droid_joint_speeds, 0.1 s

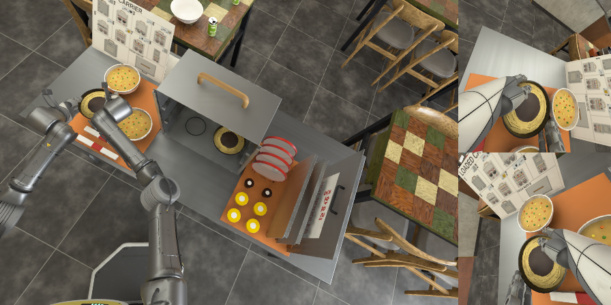R joints 64 6 -40 53 46 -52 116, 853 127 148, 16 91 -37, 63 -39 -67, 41, tips 30 104 101, 29 155 105, 4 168 108, -20 157 105. L joints 44 21 -26 82 23 -67 138, 850 135 147, 59 -72 -37, -36 -64 68, 41, tips 30 -104 101, 29 -155 105, 3 -169 106, -20 -161 100. Torso joints 750. Base. Camera 312 -280 1077, 33 -16 -93, -1 -99 17

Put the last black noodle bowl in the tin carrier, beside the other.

[0.11, 0.12, 0.03, 0.27, 0.03, -0.27, 0.17, 0.64, 0.000, 0.000, 0.000, 0.000, 0.000, 0.000, 0.000, 0.000, 0.000, 0.000, 0.000, 0.000, 0.16, 0.04, 0.09, 0.17, 0.09, -0.32, 0.02, 0.62, 0.000, 0.000, 0.000, 0.000, 0.000, 0.000, 0.005, 0.010, 0.007, 0.000, 0.000, 0.000, -0.004, 0.000, 0.000, 0.00]
